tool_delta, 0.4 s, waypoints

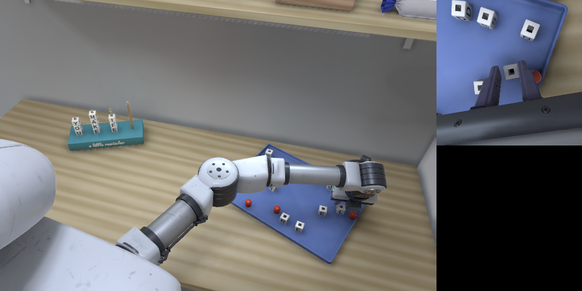R 383 816 643, 6 91 40, 99 0 -15, 26. Base. Camera 867, 1 68 73, 100 -2 0

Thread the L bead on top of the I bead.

R490501525500500500500 B500500500
